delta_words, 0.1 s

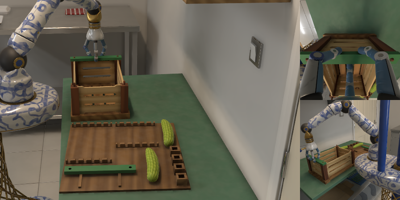R -258 778 2123, 2 100 -5, 94 -3 -35, 46, tips 0 -32 147, 28 16 147, -27 14 150. Base. Camera 956, 1 43 90, 100 -2 0

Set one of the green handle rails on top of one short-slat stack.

R away 2 open 1t500500500i500501500m499501500 B500500500
